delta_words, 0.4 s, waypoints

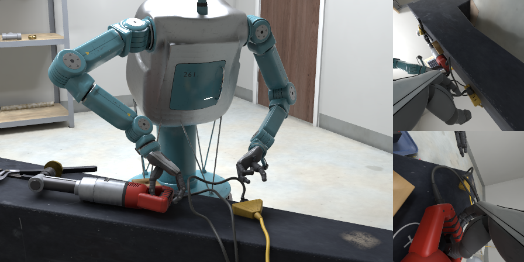R -95 642 1554, -12 88 -45, 99 11 -6, 51, tips 15 14 124, 21 80 125, 4 79 125. L 198 656 1744, 29 30 -91, 95 -3 30, 26, tips 15 -18 125, 15 -76 125, 6 -44 74. Camera 1101, 0 27 96, 100 0 0

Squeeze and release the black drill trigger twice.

R right 1 up 57 away 31 tipleft 1 close 1t500500500i500500500m500500500 L close 1t500500500i500501501m500500499
